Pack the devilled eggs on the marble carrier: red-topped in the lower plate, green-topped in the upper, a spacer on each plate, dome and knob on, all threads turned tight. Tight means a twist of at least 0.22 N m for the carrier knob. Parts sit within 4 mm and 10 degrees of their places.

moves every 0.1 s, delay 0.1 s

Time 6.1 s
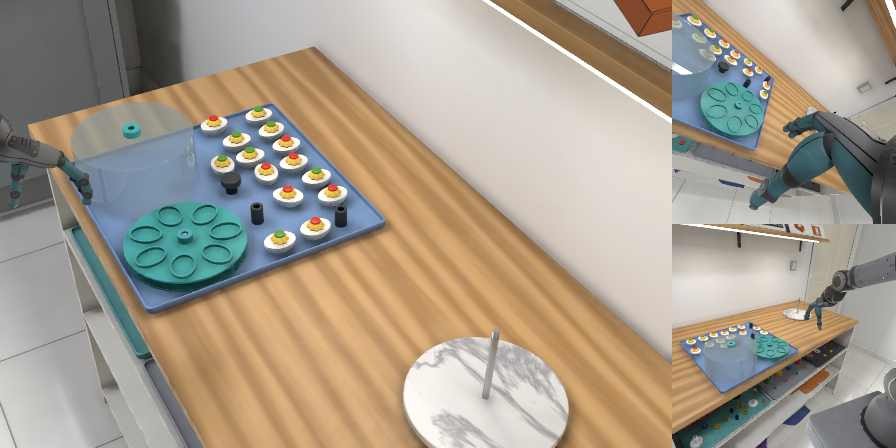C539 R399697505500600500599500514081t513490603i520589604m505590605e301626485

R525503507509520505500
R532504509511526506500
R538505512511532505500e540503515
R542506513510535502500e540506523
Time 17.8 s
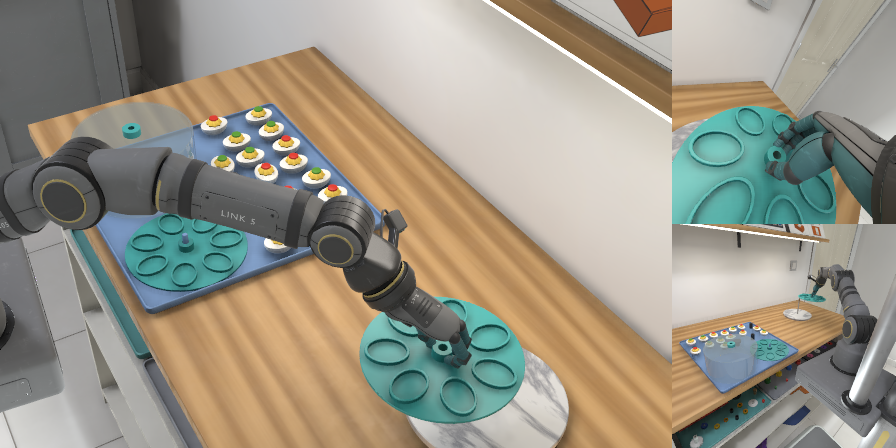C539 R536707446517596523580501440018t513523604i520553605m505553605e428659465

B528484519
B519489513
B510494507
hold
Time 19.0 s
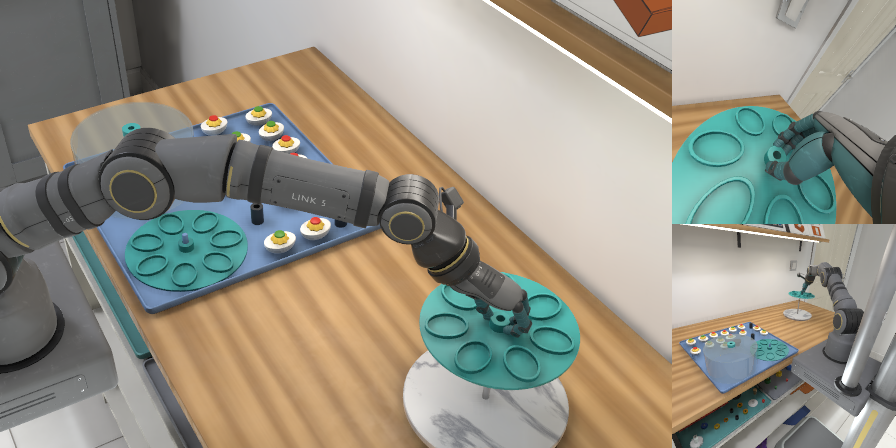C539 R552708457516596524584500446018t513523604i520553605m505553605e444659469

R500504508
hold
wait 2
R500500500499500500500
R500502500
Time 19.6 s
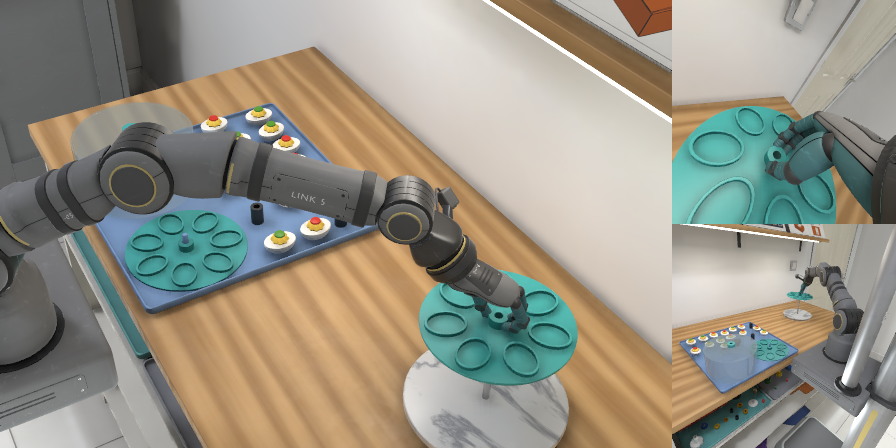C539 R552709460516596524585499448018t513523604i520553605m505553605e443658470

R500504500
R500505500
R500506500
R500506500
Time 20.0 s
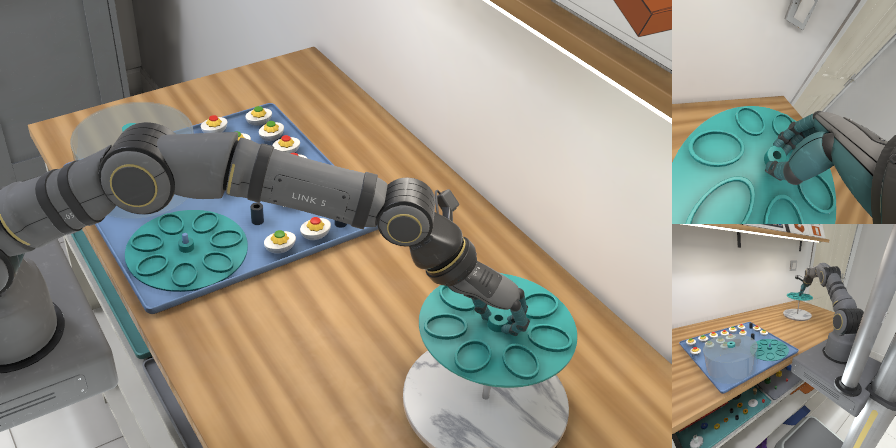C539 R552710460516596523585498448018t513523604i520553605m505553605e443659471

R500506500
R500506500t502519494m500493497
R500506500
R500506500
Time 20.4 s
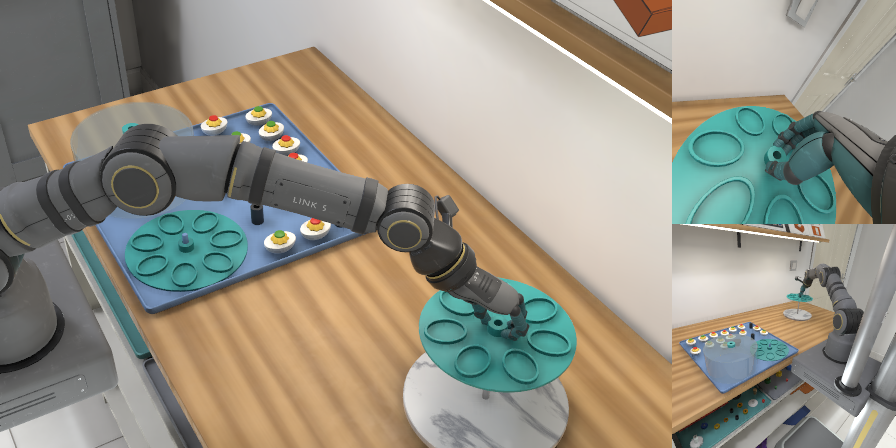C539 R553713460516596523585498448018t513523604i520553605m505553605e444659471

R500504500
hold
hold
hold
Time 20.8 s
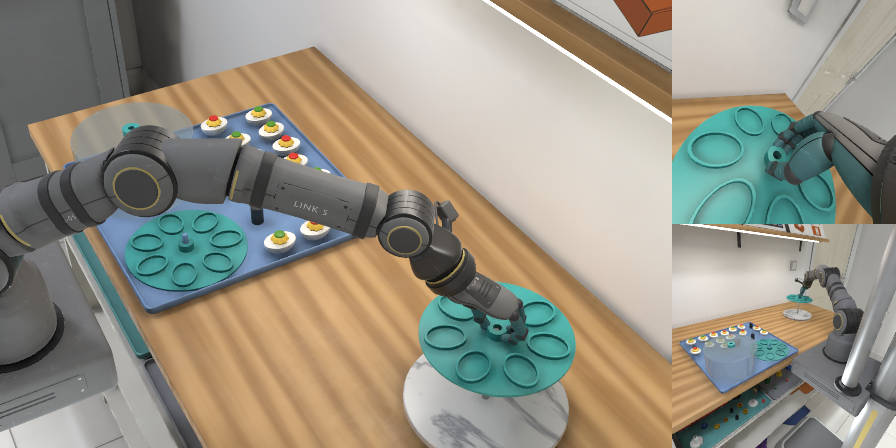C539 R553715460516596523585498448018t513523604i520553605m506553605e444660471

R500509500
R500520500
R500531500
R500538500
R500540500
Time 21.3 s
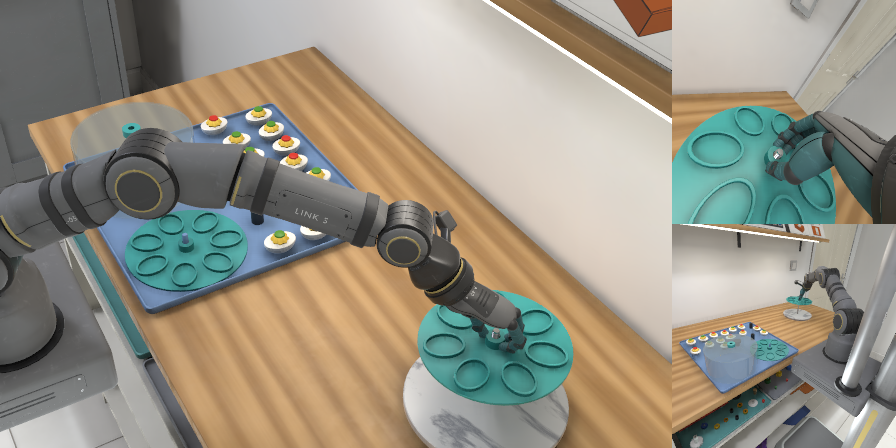C539 R553720460516596523585498448018t513523604i520553605m506553605e445661471

R500540500
R500541500
R500539500
R500535500
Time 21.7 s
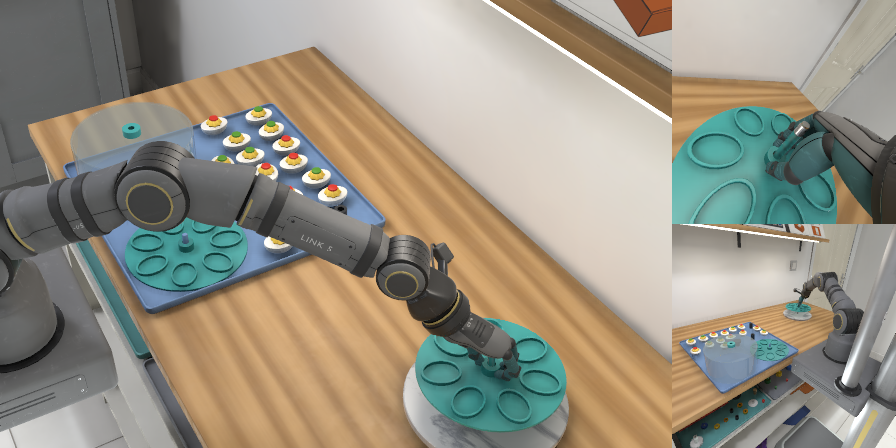C539 R553734460516596523585498448018t513523604i520553605m506553605e447666471

R500528500
R500518500
hold
hold
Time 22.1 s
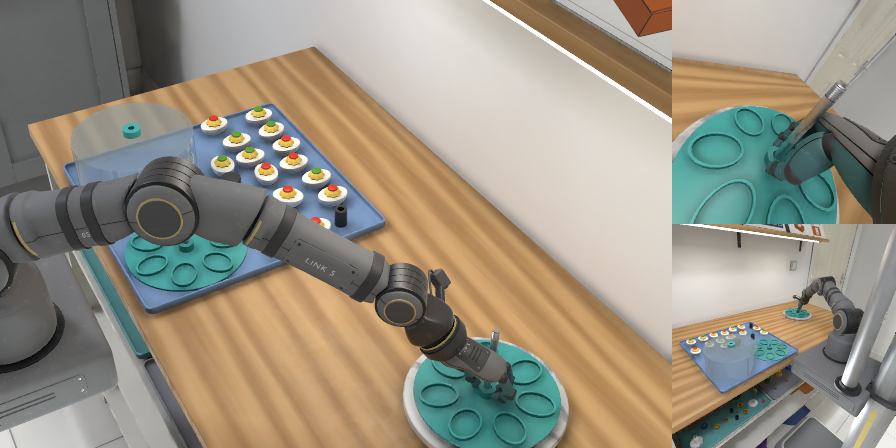C539 R553745460516596523585498448018t513523604i520553605m506553605e449671471

hold
R500500500t502515496i498492498m499494498
Rt501505499i499497499m500498499
Rt500499500i500501500m500501500
R500499500t500499500
R500493500t500498500i500502500m500502500
R500486500t500498500i500502500m500503500
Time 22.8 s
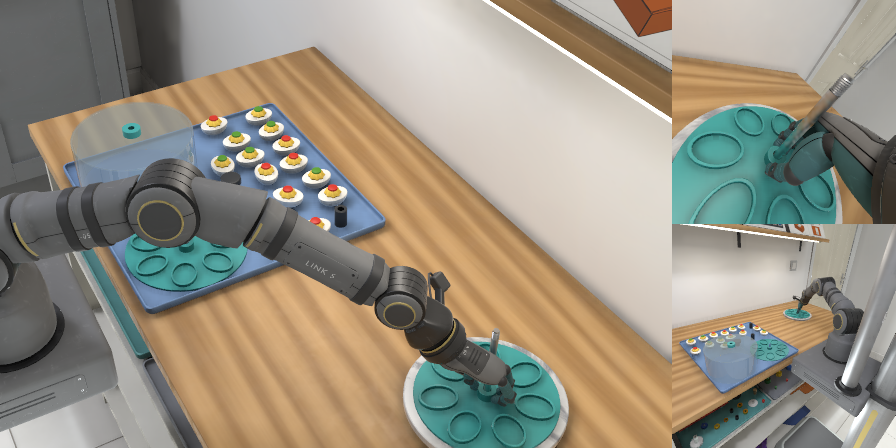C539 R553745460516596523585498448021t512521604i520555606m506555605e449672471

R500473500t500495500i500506500m500507500
R500463500t500490500i500511500m500511500
R502457502t500486500i500515500m500515500
R504457507500499501500t500486500i500515500m500515500
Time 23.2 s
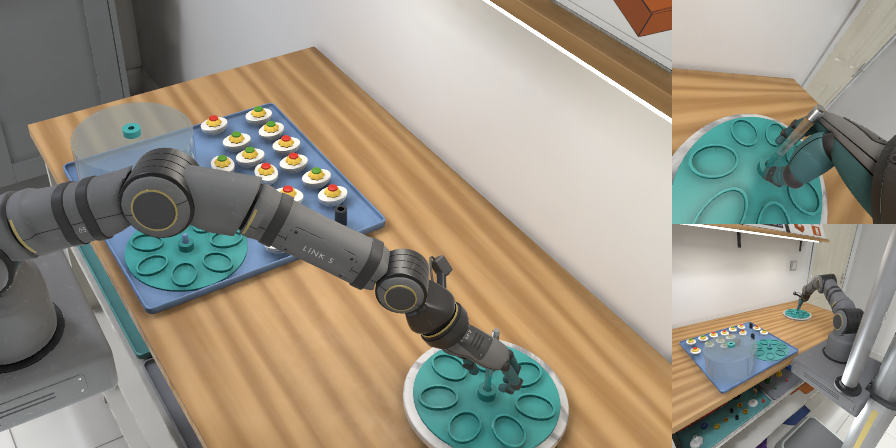C539 R553736460517596523585498447038t512514605i520564606m506564605e448668471

R503462521500495501500t500491500
R500467537499491501500
R493475550499489501500
R486481557499488501500
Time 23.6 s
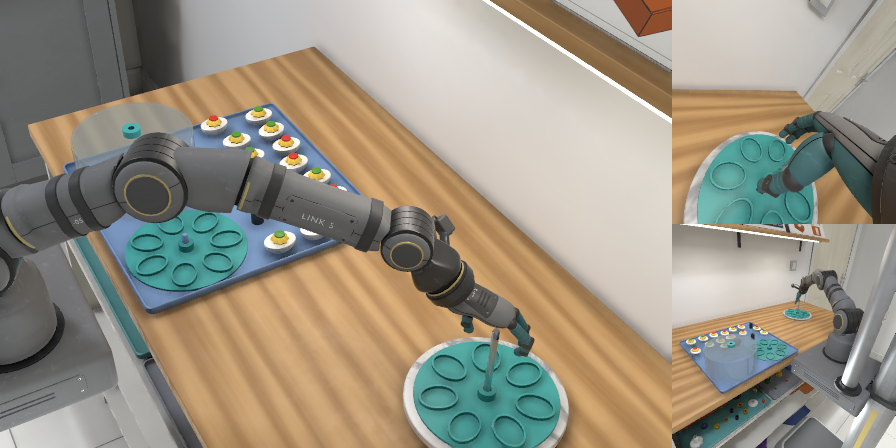C539 R553723468514596524588498453061t512503605i520576606m506576605e446663473

R479488561500487501500
R475491562500487500500
R473494562500487500500
R471496562499488501500
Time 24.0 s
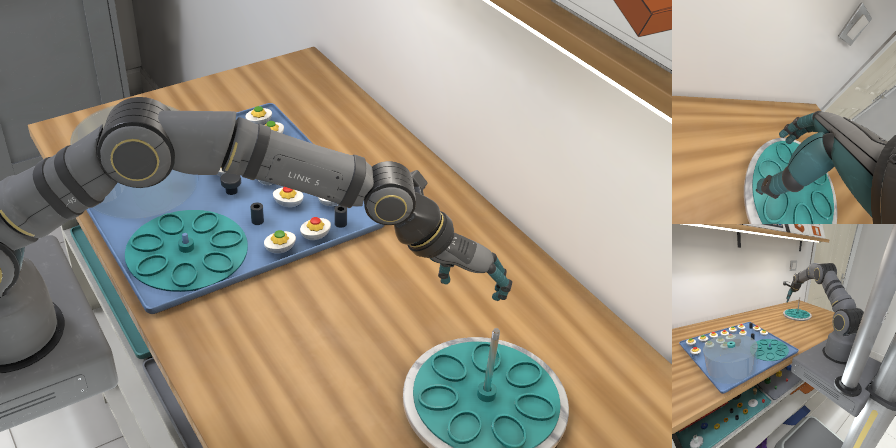C539 R546719489510596525594498466062t512502605i520576606m506576605e441655479

R470499561499488501500
R469500561499489501500
R469501560499489501500
R468501559499489501500
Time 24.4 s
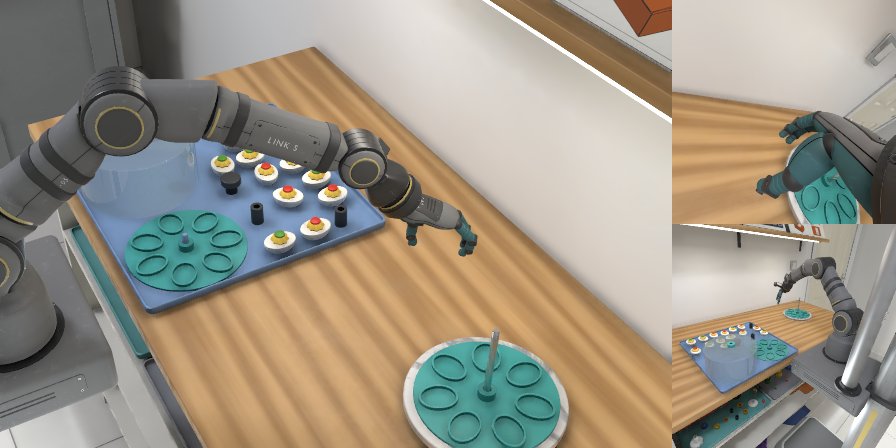C539 R536719510507597525598498480062t512502605i520576606m506576605e435649486

R468502559500488501500
R467503559500488501500
R467504559500489501500
R467505559499489500500
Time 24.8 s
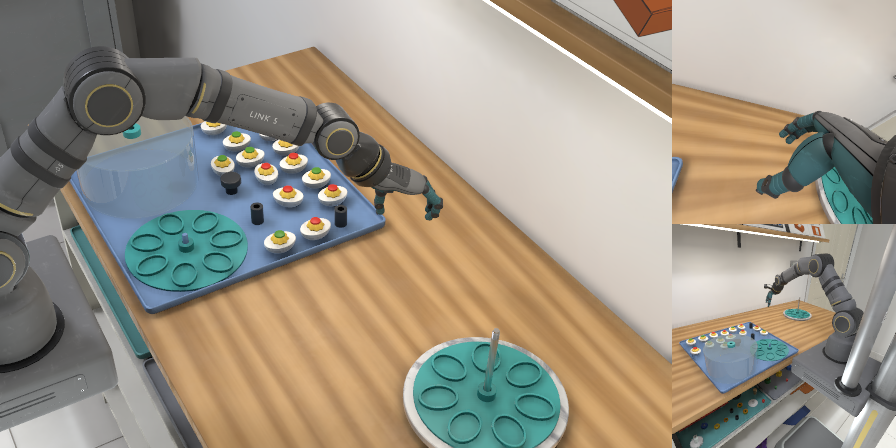C539 R525720530503597525600499493062t512502605i520576606m506576605e429646492

R467506558499489500500
R467506558499489500500
R466507558500489501500
R466508558500489501500
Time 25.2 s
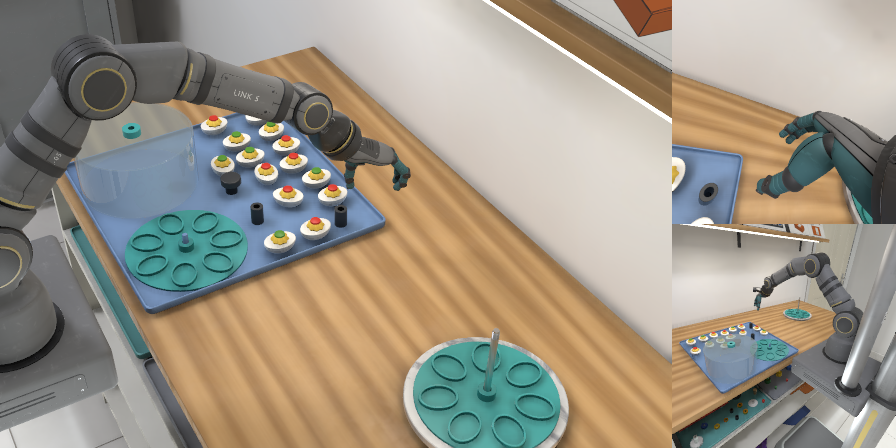C539 R513722550499597523600499506062t512502605i520576606m506576605e425645500

R466508557499489500500
R466509557499489500500
R465510557499489500500
R465511557500489500500
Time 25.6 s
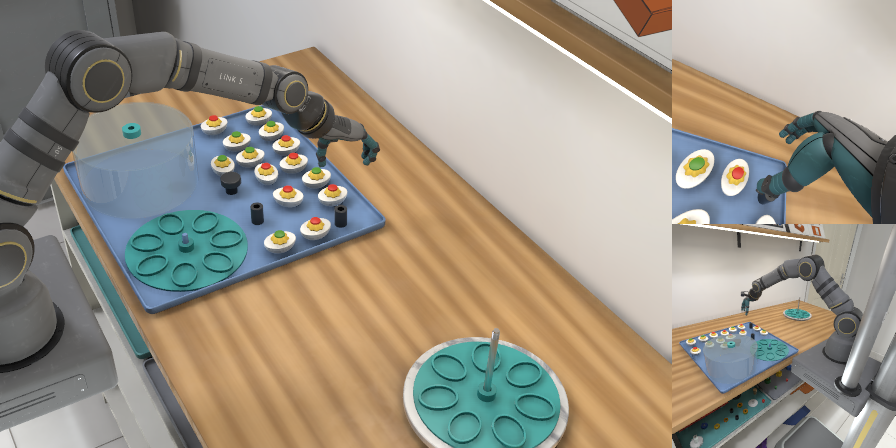C539 R501725569496597522598500519062t512502605i520576606m506576605e421647507

R465512556500488500500
R466513556500488500500
R466514556499488500500
R466516555499488500500
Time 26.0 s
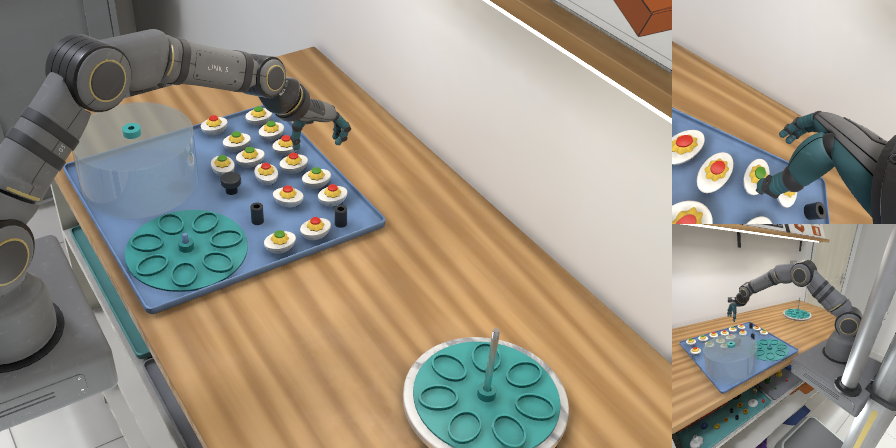C539 R490729589493598521595500532062t512502605i520576606m506576605e419653515

R467518552500487500500
R471520546500488500500
R477521536500490500500
R484520525500492500500
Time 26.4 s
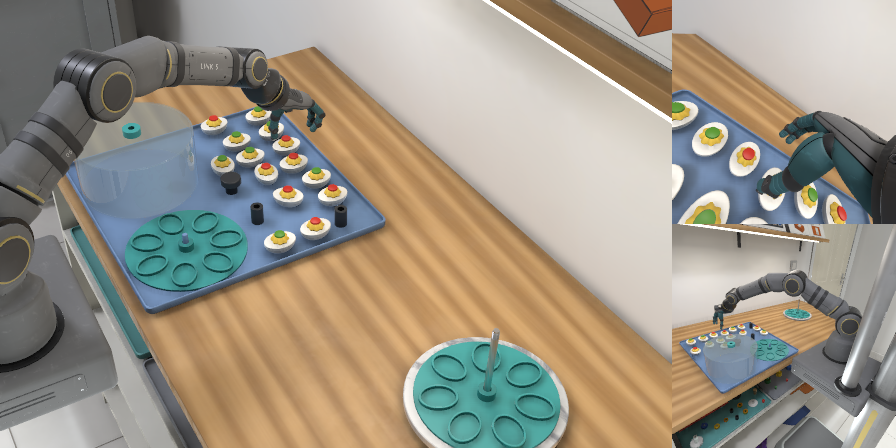C539 R479735606490598518589500545062t512502605i520576606m506576605e418662523

R491514514
hold
hold
hold
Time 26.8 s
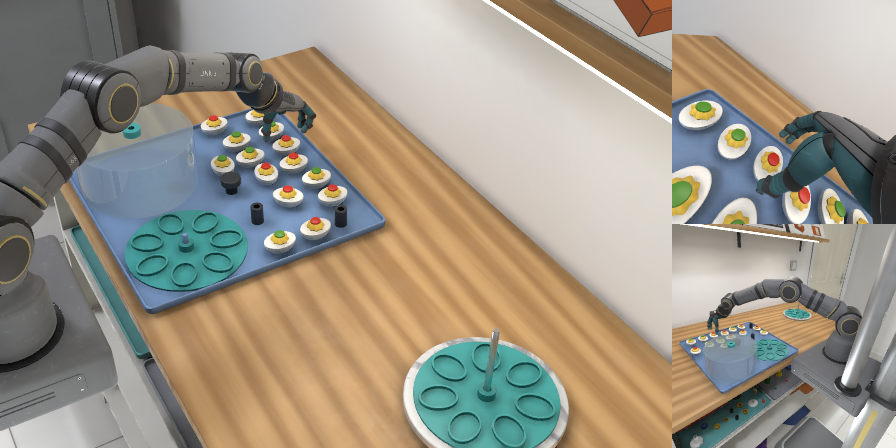C539 R475740611489598517587501550062t512502605i520576606m506576605e418669526

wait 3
R501499498
hold
R501499498
hold
hold
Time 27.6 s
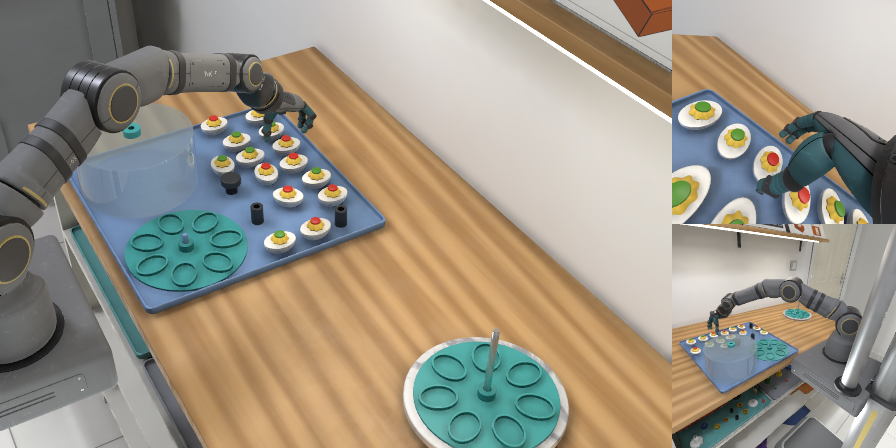C539 R475740611489598518587500550062t512502605i520576606m506576605e418668525

R501505499
R501510498500499500500
R501514498
R500515499
R500514500
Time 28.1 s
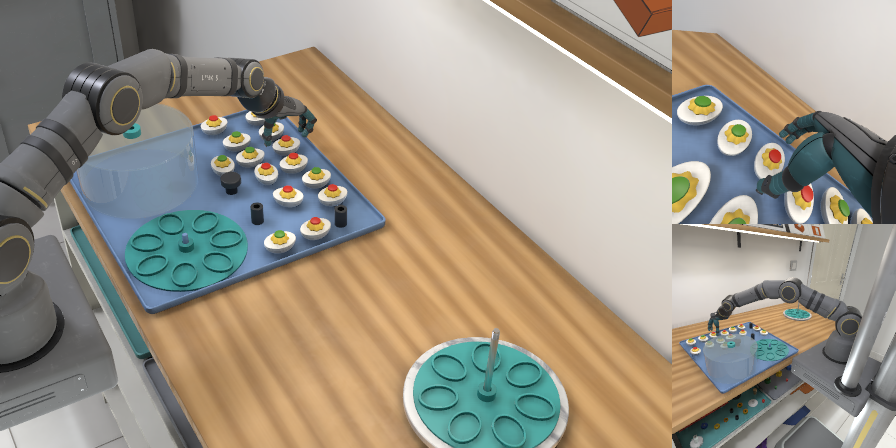C539 R476743611489598517586500551062t512502605i520576606m506576605e418670526

R500513499
R500508499
hold
hold
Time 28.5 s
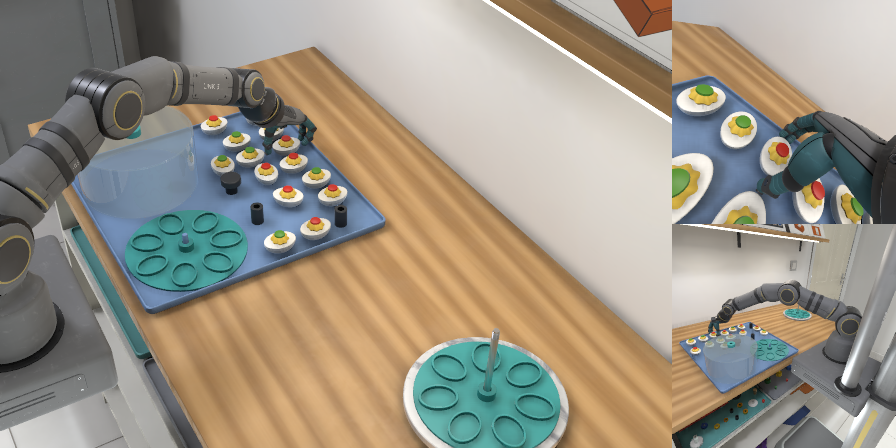C539 R476747611489598517586500551062t512502605i520576606m506576605e419672526

hold
Rt501503500i500499500m500497500
Rt501505500i500493500m500495500
Ri500491500m500495500
Rt500505500i500497500m500495500
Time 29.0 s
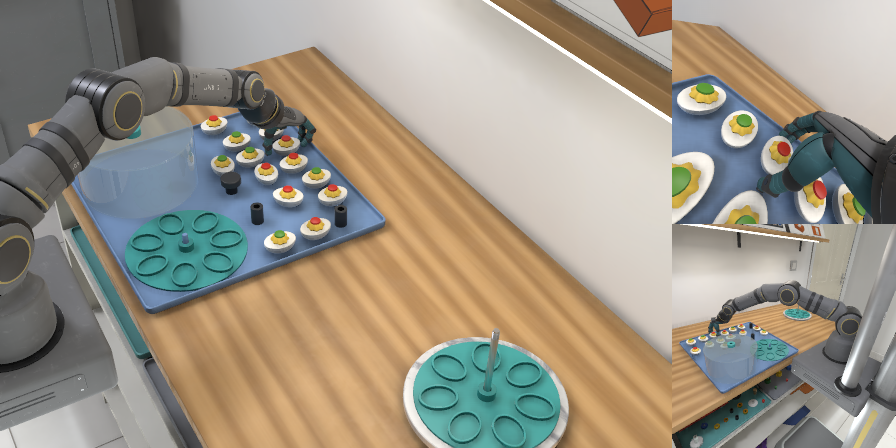C539 R475748611489598518586500551057t513505605i520574606m506574605e419672527

Rt500504500i500497500m500495500
Rt500501500i500500499m500499500
R501498499t500502500i500498500m500499500
R501494499t500503500i500498500
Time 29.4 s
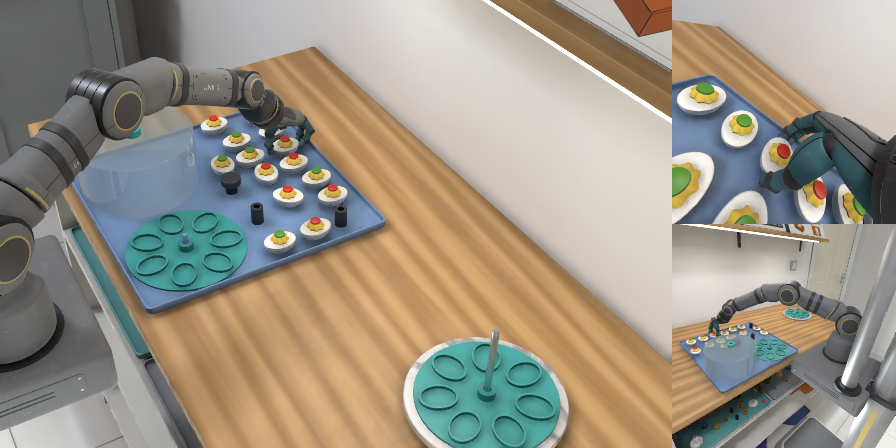C539 R475748611489598518586500551048t513508605i520569605m506569605e419672527

R501487499
R501477495m500499500
R503469488500502500500i500498500m500498500
R507467473500503500500
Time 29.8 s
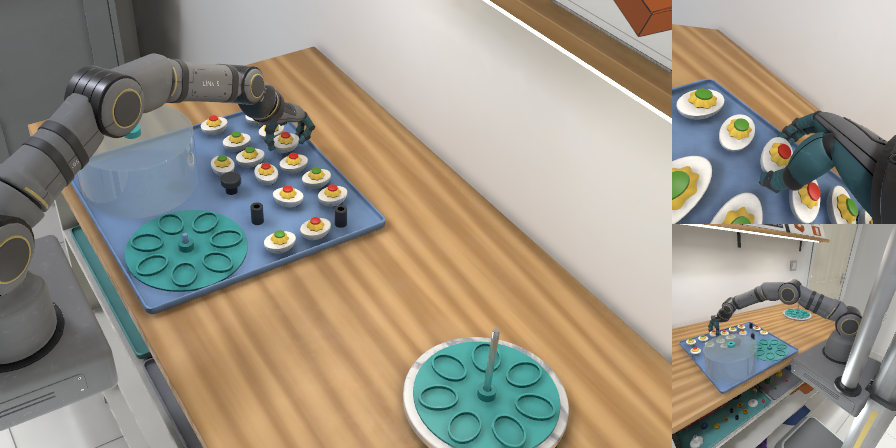C539 R476744611489598518586500551047t513509605i520568606m506569605e419670526

R512469457500504500500t500503500
R516474444500505500500i500498500
R518479437500505500500
R519484435500505500500m500498500
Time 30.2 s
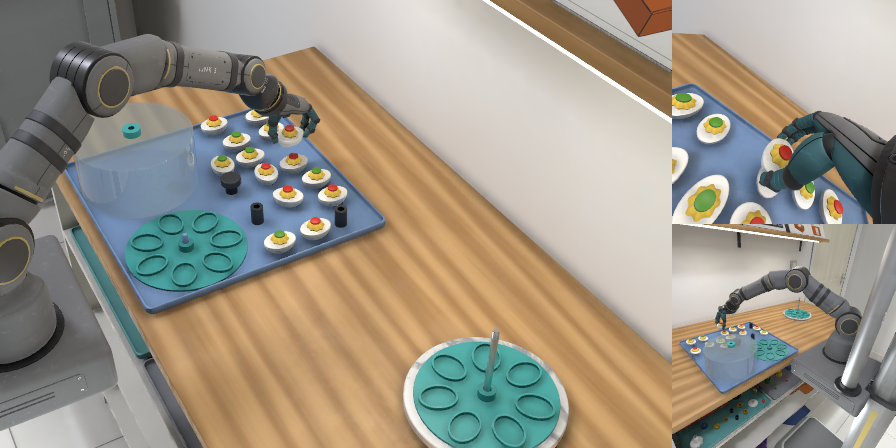C539 R479734599490598519588500547045t513510605i520567606m506568605e418656519

R519487434499505500500
R519490433499505500500t500503500i499498500
R520492433499505501500
R520494433500505501500
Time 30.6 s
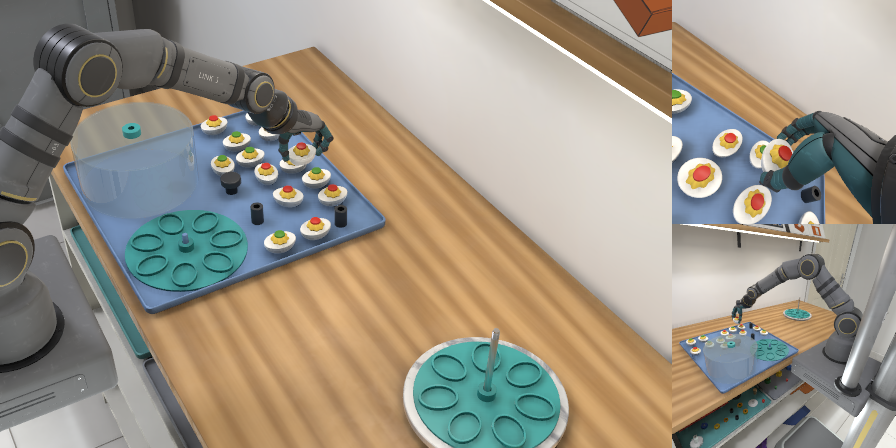C539 R485729577492598519591499542045t513510605i520567606m506567605e418645507

R521495433500505501500
R521495434500505500500
R521496434499504500500
R521497434499504500500
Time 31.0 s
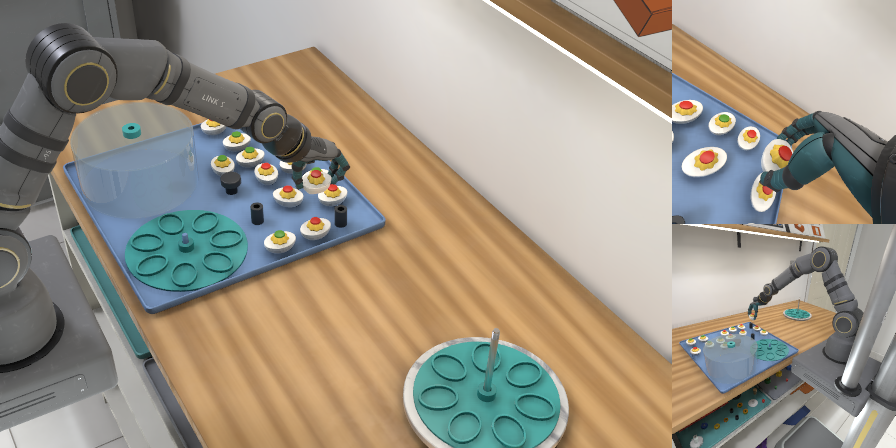C539 R492727554493598520593500536044t513510605i520567606m506567605e420639493

R521499434500504500500
R521500434500505500500
R522500434500505500500
R523500434500505501500
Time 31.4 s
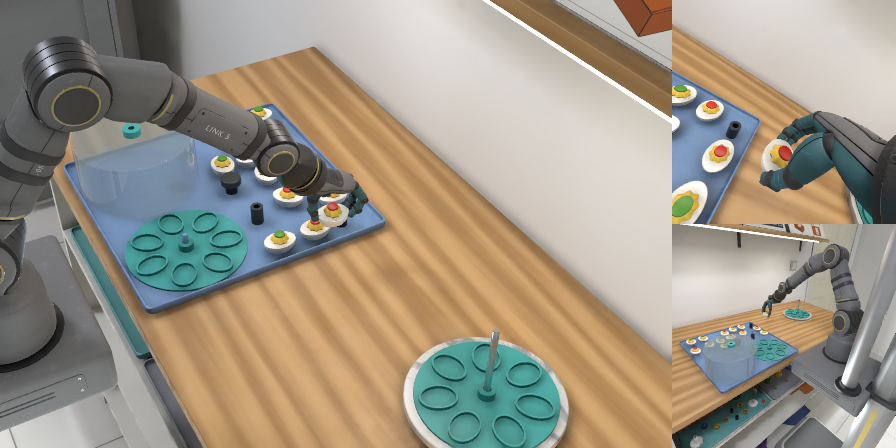C539 R500727532494598520595499532044t513510605i520567606m506567605e422637480

R523502434500504501500
R523502434500504501500
R524503434500504500500e507511460
R525504435500505500500e507513462
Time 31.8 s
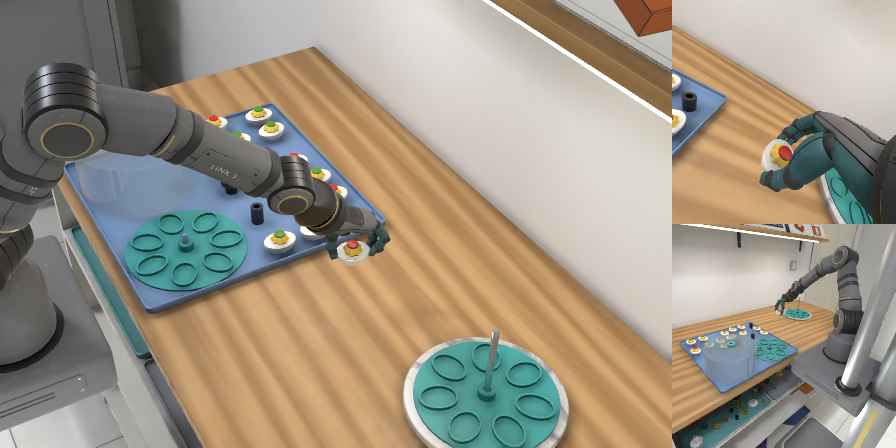C539 R507727510494598520596500527044t513510605i520567606m506567605e425638467

R525505435500505500500
R526507436500505500500
R527508437500505500500
R528510438500505499500
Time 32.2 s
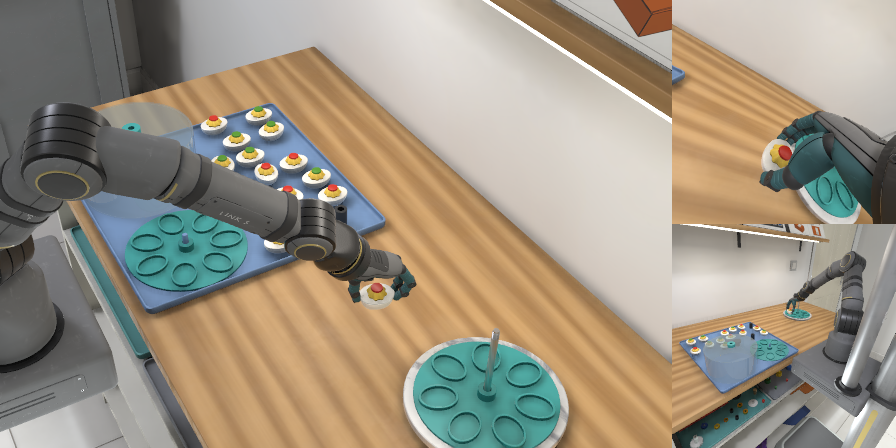C539 R516729488495598520598500521044t513510605i520567606m506567605e428643455

R530511440500505499500
R531514444499506500500
R532517452499506500500
R530519467
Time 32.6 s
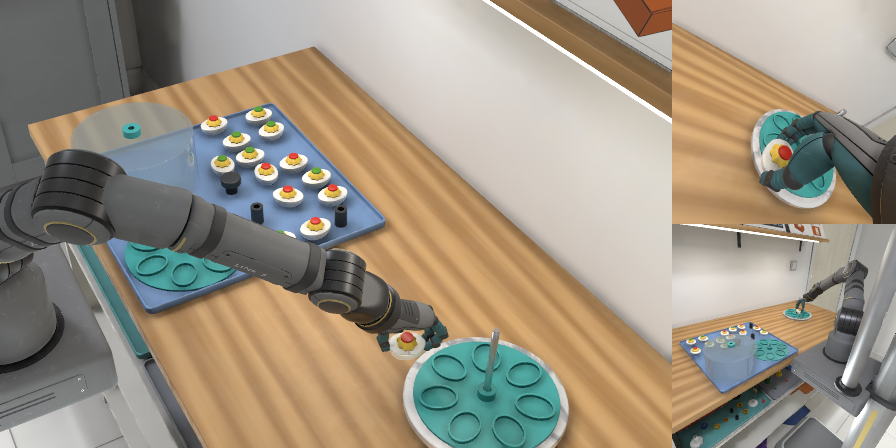C539 R526733467497598521599500515044t513510605i520567606m506567605e432652446

R526518481500503499500
R517512492
hold
hold
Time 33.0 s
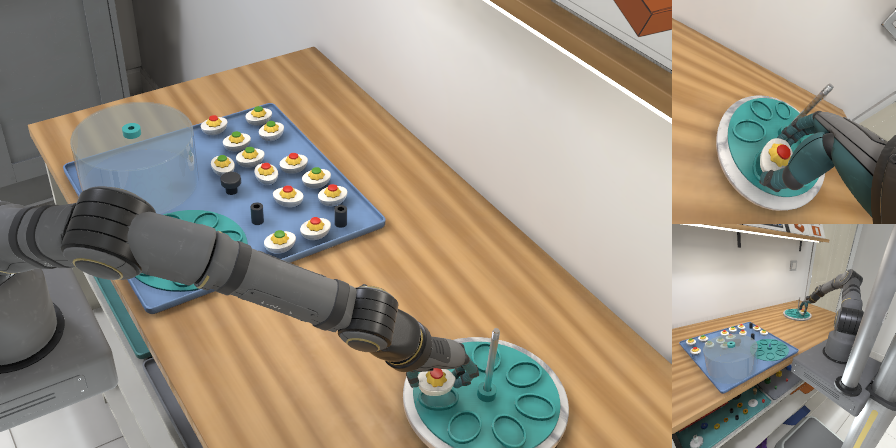C539 R535738459498598521599500511044t513510605i520567606m506567605e438662445

hold
R500500500
hold
hold
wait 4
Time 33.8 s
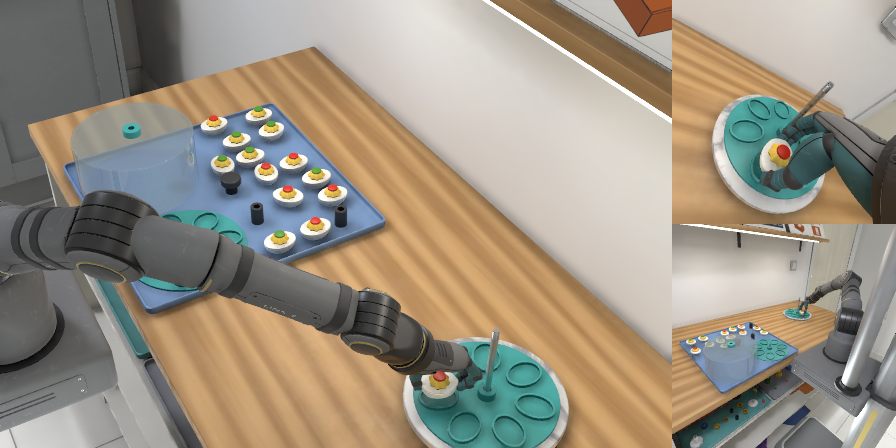C539 R536739458498598521599499511044t513510605i520567606m506567605e439663445

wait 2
R501503501498501501500
R502506502496501501500
R502508503496501501500
R502509502497501500500
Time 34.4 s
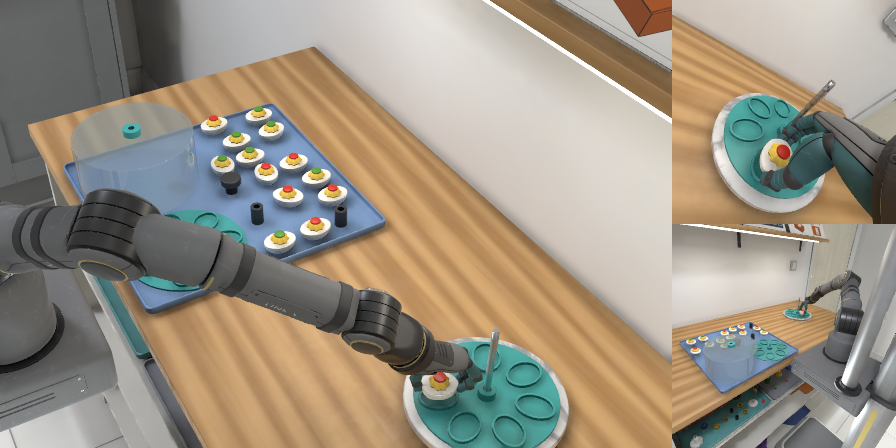C539 R536740458498598519599500510044t513510605i520567606m506567605e439663446

R501509501
R500508500
R500506500
hold
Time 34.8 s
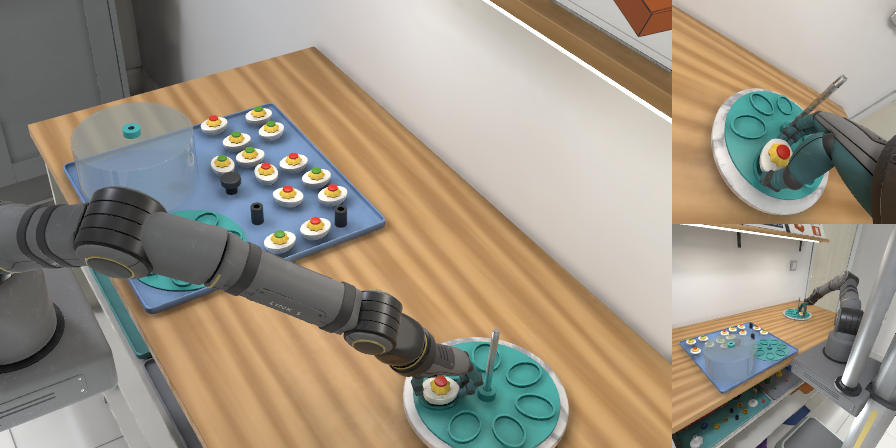C539 R536743459498599516600501510044t513510605i520567606m506567605e441664447

hold
Rt500502500
hold
hold
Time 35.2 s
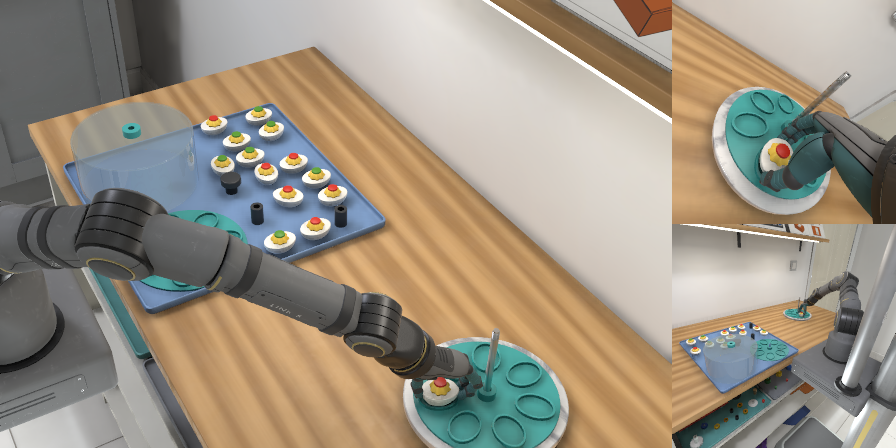C539 R536744459498599516600501510044t513510605i520567606m506567605e441664447

hold
hold
R499500501
hold
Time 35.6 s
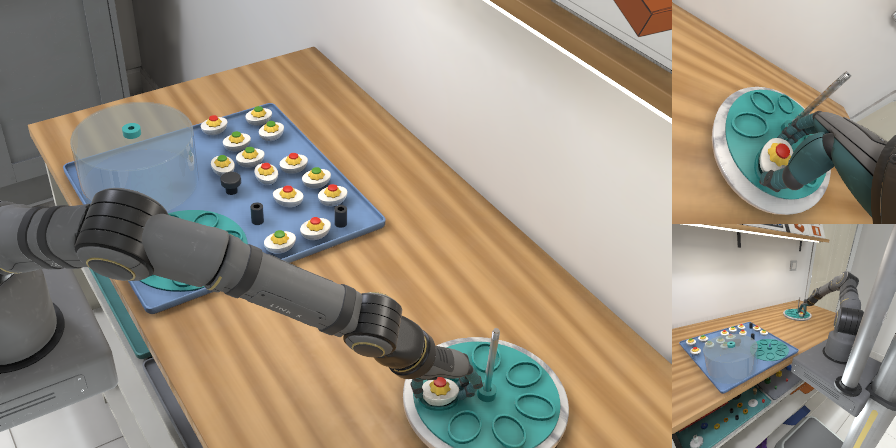C539 R536744459498599516600501510044t513510605i520567606m506567605e441664447

hold
R500500501
hold
hold
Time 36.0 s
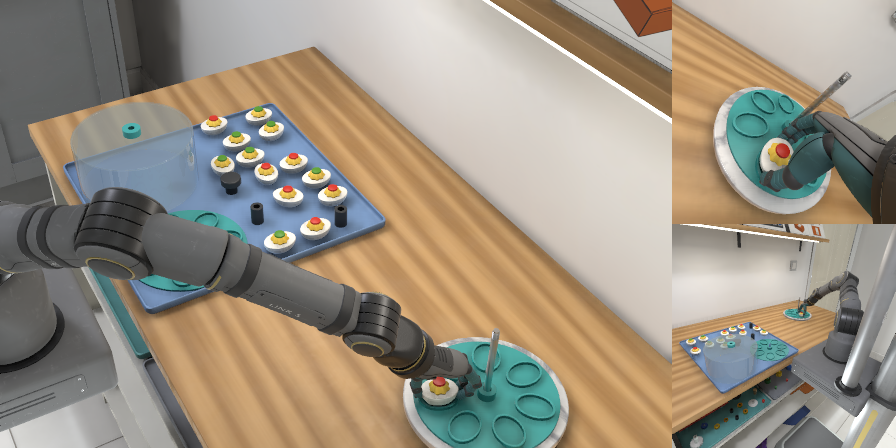C539 R536744459498599516600501510044t513510605i520567606m506567605e441664447

R500498501
R500497501
R500496501
R500497501
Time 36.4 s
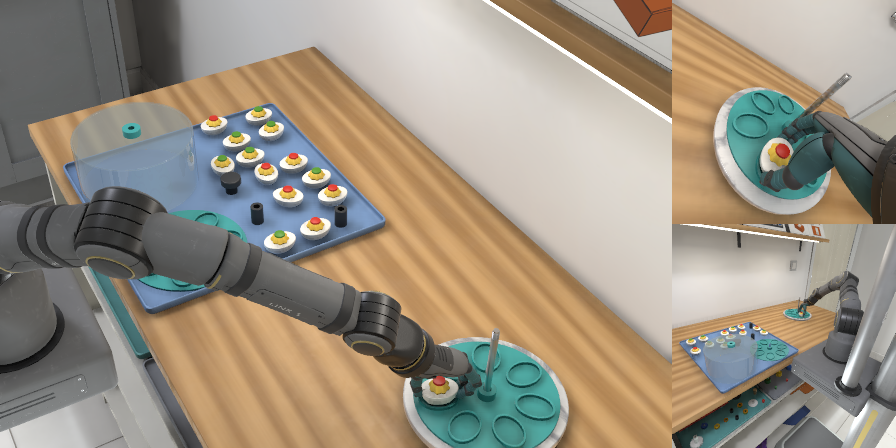C539 R536743459498599516600501510044t513510605i520567606m506567605e441664447

hold
R500500501
R500502501
R500504501
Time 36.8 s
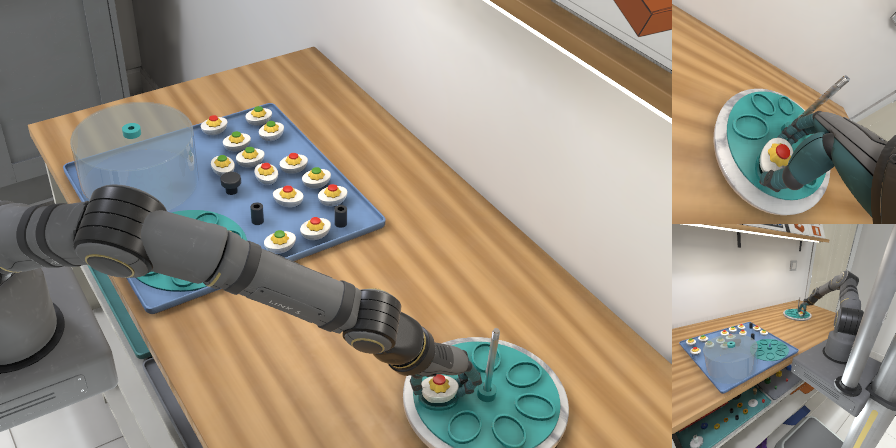C539 R536743459498599516600501510044t513510605i520567606m506567605e440663447

hold
hold
hold
Rt500501500
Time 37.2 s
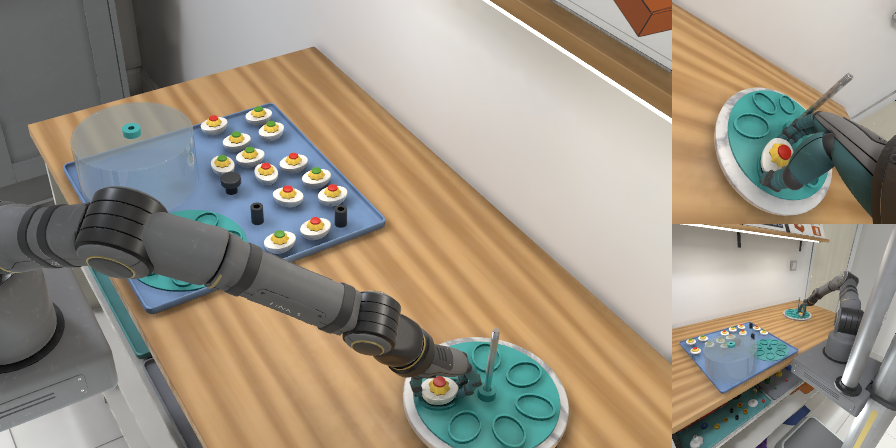C539 R536744459498599516600501510044t512510605i520567606m506567605e441664447

hold
hold
Rt500503500
hold
Ri500498500
Rt501503500
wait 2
Rt500501500i500501500m500501500
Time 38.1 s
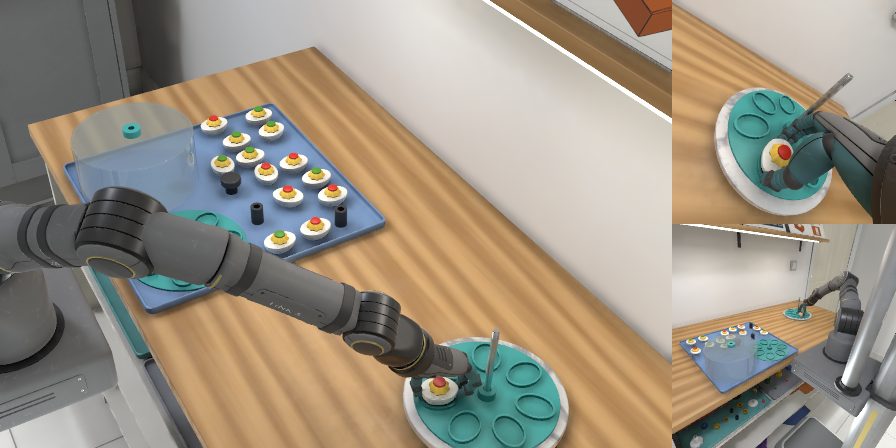C539 R536744459498599516600501510044t512510605i520566606m506567605e441664447

Rt500497500i500505500m500505500
Rt500493500i500509500m500508500
Rt500493500i500508500m500507500
R501500500
hold
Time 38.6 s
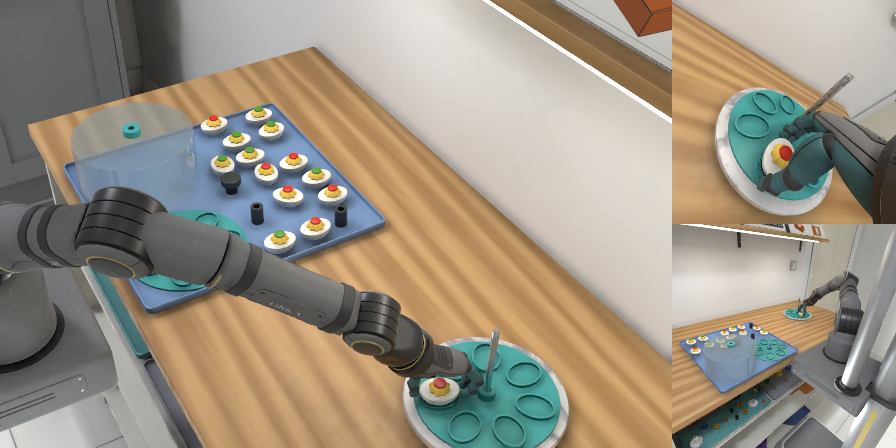C539 R536744460498599516600501510059t512504605i520575606m506575606e441664447

R500495500
R500488500
R497479499
R493472499500501500500
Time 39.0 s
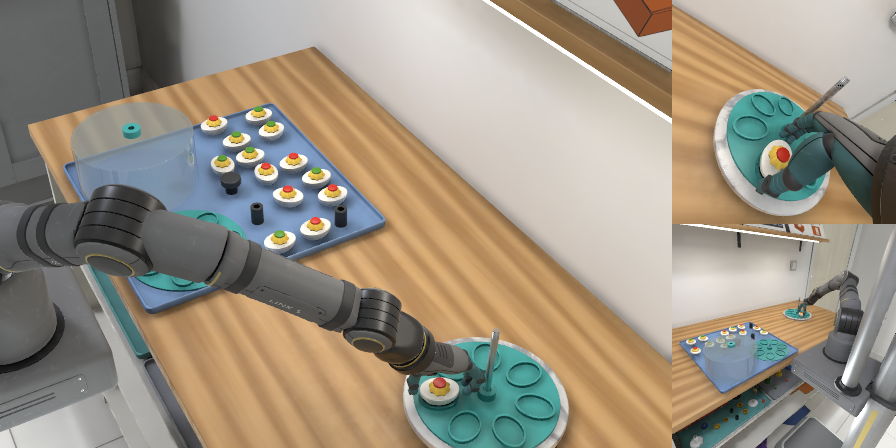C539 R536742459498599516600501510061t512502605i520576606m506576606e440663448

R482467506499505500500
R471465516498511500500
R464469532498516501500
R461475544497519501500
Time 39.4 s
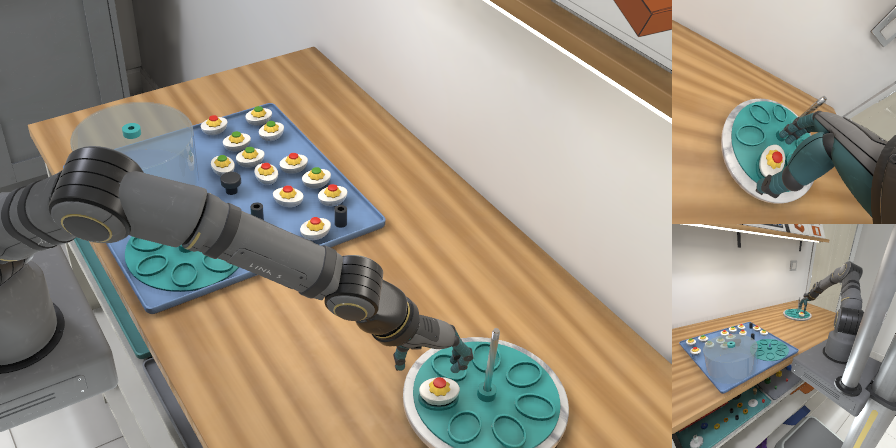C539 R530731462499599515600500502061t512502605i520576606m506576606e435653450

R463482553497520501500
R466487557497520500500
R469491560497520500500e473483569
R471494562497519500500e474491565
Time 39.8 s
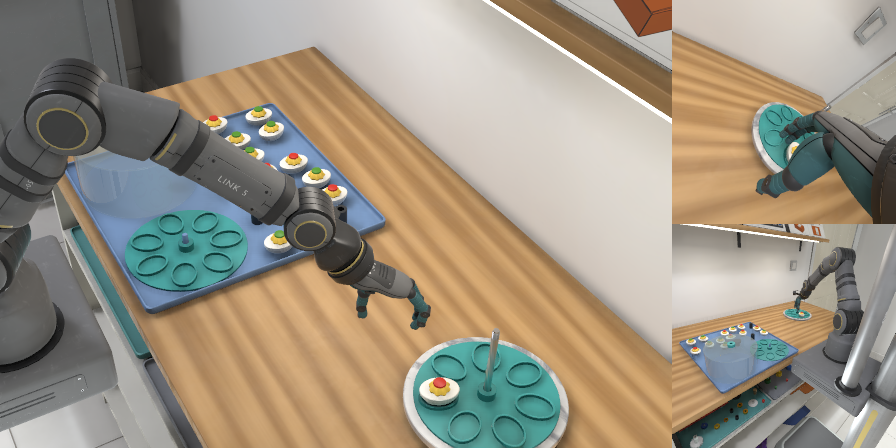C539 R517726480501599512598501479061t512502605i520576606m506576606e425638472

R473497564497519501500
R474499565497519501500
R475502566497520501500
R476504566497520501500
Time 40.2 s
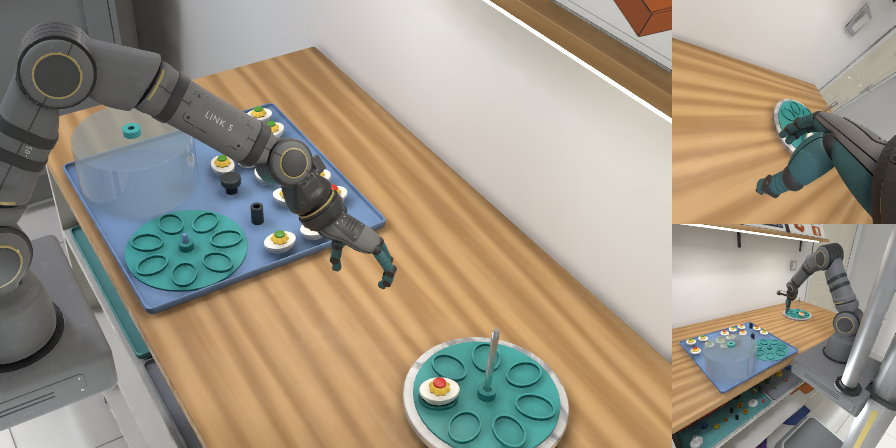C539 R508725501502600509591501458061t512502605i520576606m506576606e417636492

R476507566496519501500
R477509566497519501500
R477513566497519502500
R479515565498519502500
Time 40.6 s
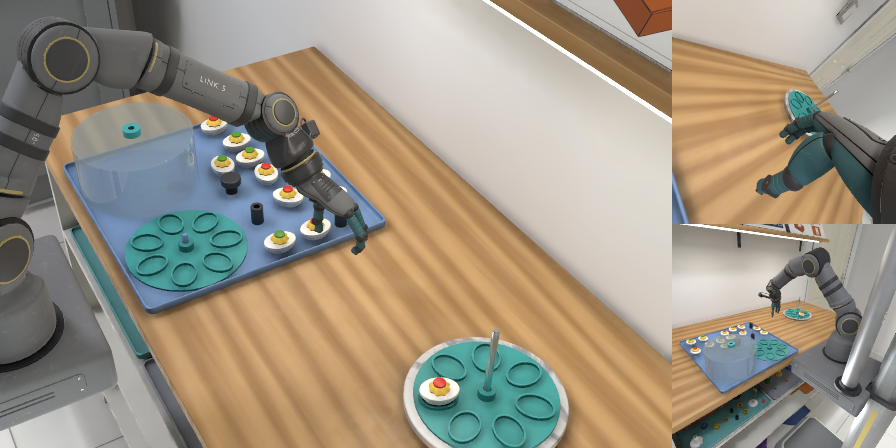C539 R500727523503600504579500438061t512502605i520576606m506576606e413642507

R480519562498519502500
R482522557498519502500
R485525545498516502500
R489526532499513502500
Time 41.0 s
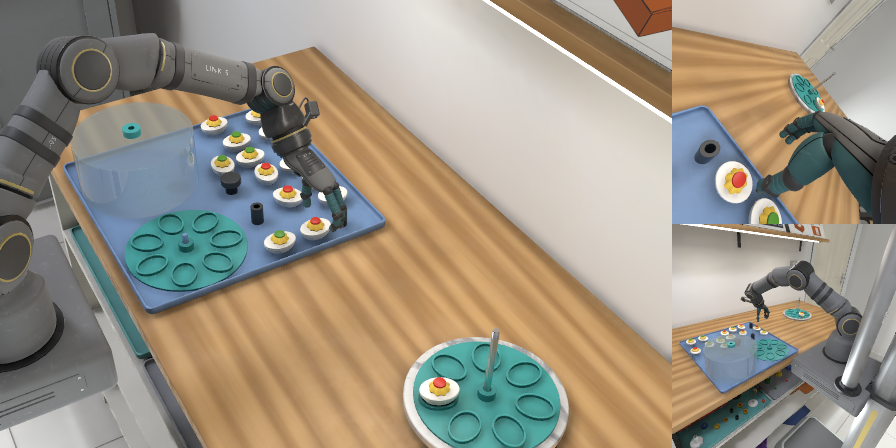C539 R493734544502600501563500422061t512502605i520576606m506576606e414654520

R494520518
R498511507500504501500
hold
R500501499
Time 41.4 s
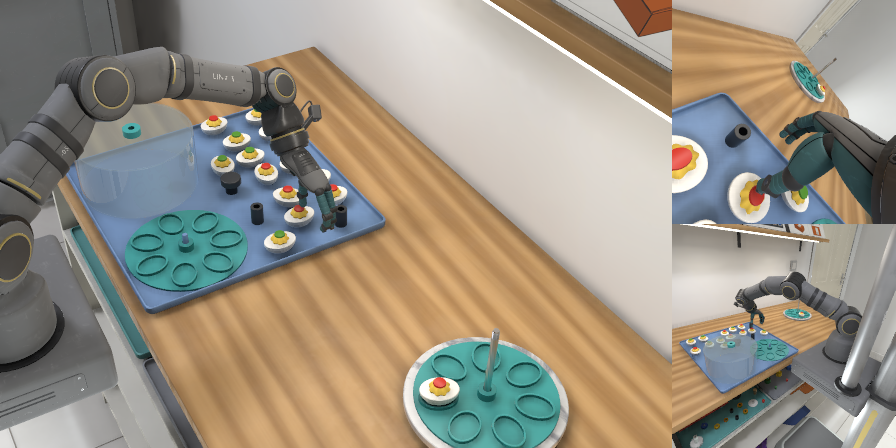C539 R491740550500600500555500417061t512502605i520576606m506576606e417665525

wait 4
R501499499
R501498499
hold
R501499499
